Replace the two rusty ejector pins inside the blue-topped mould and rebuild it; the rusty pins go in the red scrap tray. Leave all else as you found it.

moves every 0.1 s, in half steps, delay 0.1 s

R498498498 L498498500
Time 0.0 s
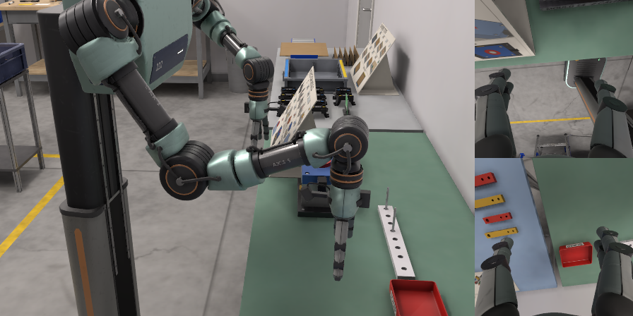C523 R550647477500600500523500597126t500425646i512574647m488574647e476611494 L514659641500600500477500403126t500575645i512426647m488426647e468565696

R498492498 L498492500e500496500
R498480500e502482500 L496480500e500482500
R498470500e500470500 L496468500e498472500
R496470500e500468500 L496466500e496472500
R496480498e500478500 L496476500e496484500
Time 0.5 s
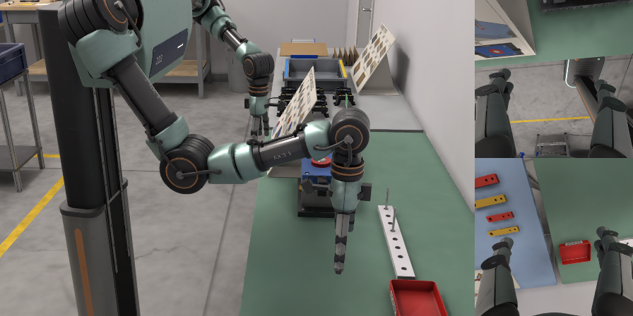C523 R550643477500600500523500597126t500425646i512574647m488574647e476608494 L514654641500600500477500403126t500575645i512426647m488426647e469562696

Le498498500
L498498498
hold
hold
hold
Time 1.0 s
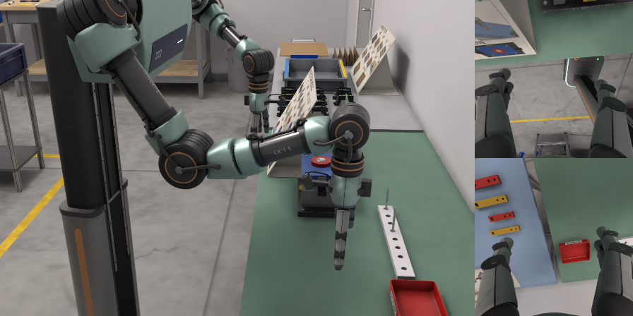C523 R550642477500600500523500597126t500425646i512574647m488574647e476605494 L514653641500600500477500403126t500575645i512426647m488426647e468560696

B500503502
B501510507
B503519513
B504529520
B504540527
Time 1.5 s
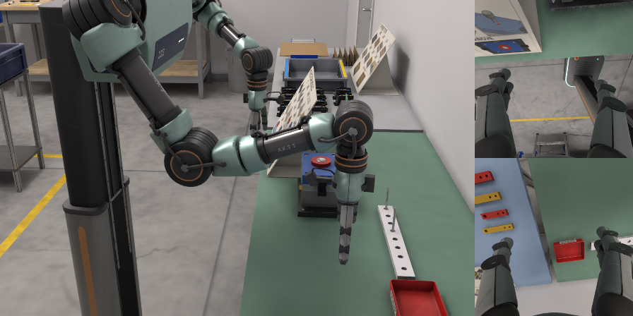C523 R554642484500600501520499598126t500425646i512574647m488574647e478605498 L513652647500600501480500402126t500575645i512426647m488426647e467560700

B504548532
B505554537
B506558541
B506564545
B506568547
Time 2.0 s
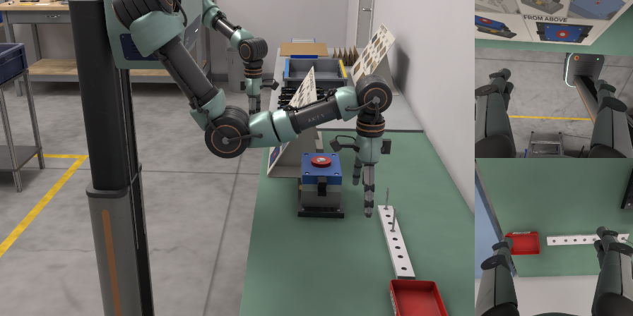C523 R572642529500600500507500600126t500425646i512574647m488574647e494605530 L510653685500600500493500400126t500575645i512426647m488426647e457560729

B506569547
B506569548
B506567547
B506563543
B505559540
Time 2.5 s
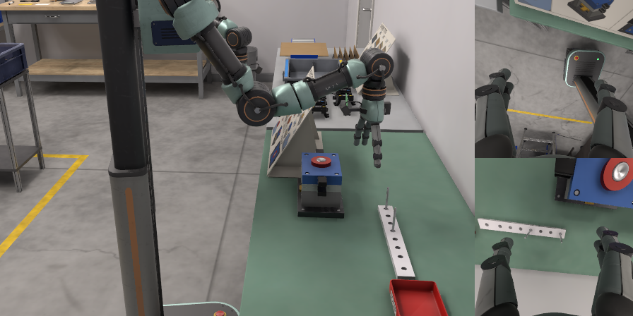C523 R587641592500600500489500599126t500425646i512574647m488574647e509605578 L498653734500600499511499401126t500575645i512426647m488426647e438560767

B505552537
B504546533
B504538527
B503530521
B503519514
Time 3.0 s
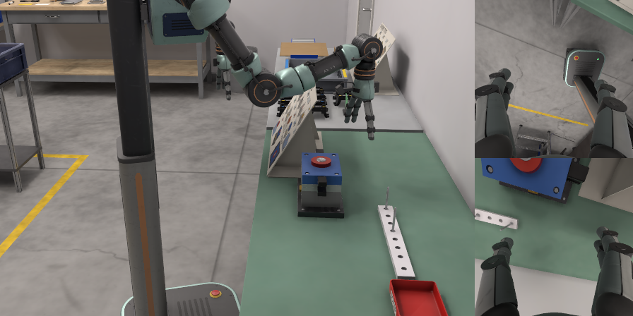C523 R589641635500600500477500597126t500425646i512574647m488574647e515605614 L483653765500600499523500403126t500575645i512426647m488426647e419560792

B501510507
hold
hold
hold
hold
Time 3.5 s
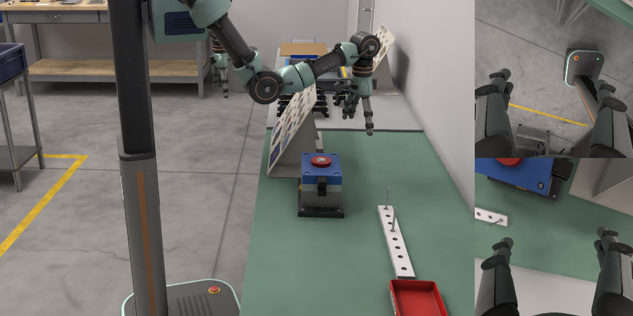C523 R589642640500600500475500597126t500425646i512574647m488574647e516605621 L481652769500600500525500403126t500575645i512426647m488426647e414560797

hold
hold
hold
hold
hold
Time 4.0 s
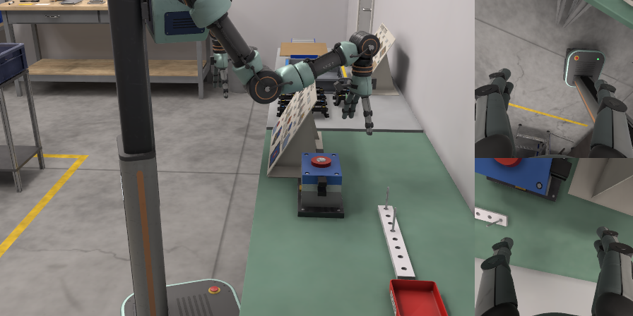C523 R589641641500600500475500597126t500425646i512574647m488574647e516605622 L481653770500600500525500403126t500575645i512426647m488426647e415560797

hold
E490499
E465497
E431493
R498498499 E400490
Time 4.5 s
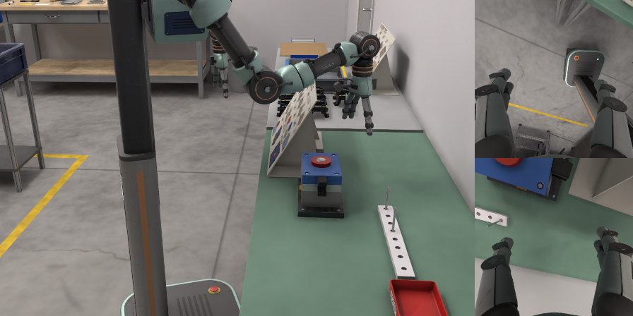C523 R589642641500600500475500597126t500425646i512574647m488574647e516605621 L481653769500600500525500403126t500575645i512426647m488426647e415560797

E381488
E380488
E396490
E429493
hold
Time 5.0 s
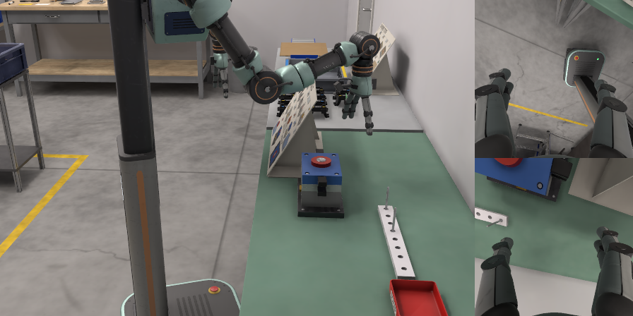C523 R589641641500600500475500597126t500425646i512574647m488574647e516605622 L481653769500600500525500403126t500575645i512426647m488426647e415560797

hold
hold
hold
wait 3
R497500495500504500500
R496500493502508500500
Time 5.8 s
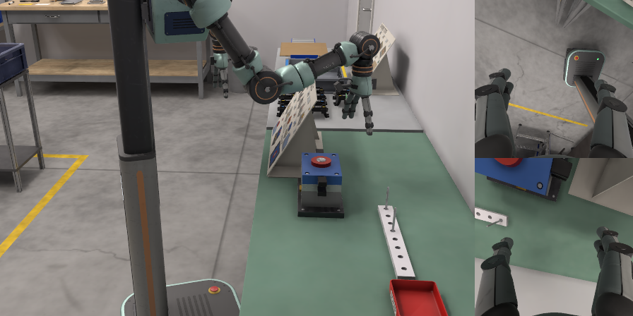C523 R589641641500600500475500597126t500425646i512574647m488574647e516605622 L481653769500600500525500403126t500575645i512426647m488426647e415560797

R493502487504516499500
R489504482504524499500
R486506477503532497500
R485504473505536497500
R485504473506536499500
